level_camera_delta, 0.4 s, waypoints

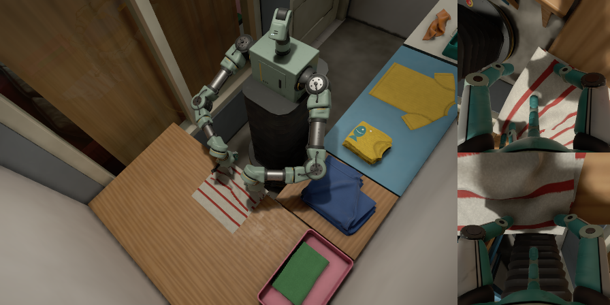R -219 1404 648, 9 99 10, -28 -7 96, 75, tips 0 -46 146, 41 22 147, -39 22 146. L -68 1405 505, 9 99 9, 27 6 -96, 75, tips 0 45 147, 39 -23 147, -40 -23 147. Base. Camera 2204, -14 88 45, 99 16 0

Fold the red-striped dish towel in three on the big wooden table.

R505503505500500500501t500500500i498501500m500500500 L508503508500500500502t500501499i501500500m500499499 B500500500
